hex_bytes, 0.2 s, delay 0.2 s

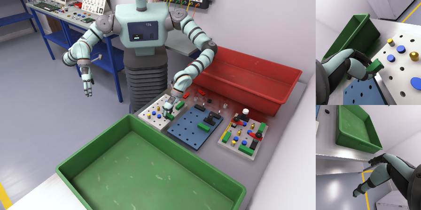R -361 591 791, 0 100 0, 8 0 -100, 81, tips 13 -10 103, 18 89 104, 3 90 105. L 35 715 712, 0 100 1, 65 -1 76, 17, tips 13 -25 104, 20 -54 105, 5 -54 105. Base. Camera 783, -2 67 74, 100 3 0

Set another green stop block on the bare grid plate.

7FC7FF80180080080000080080080080080080080080080089276B838800800800F81800800800800800800800800800800800800
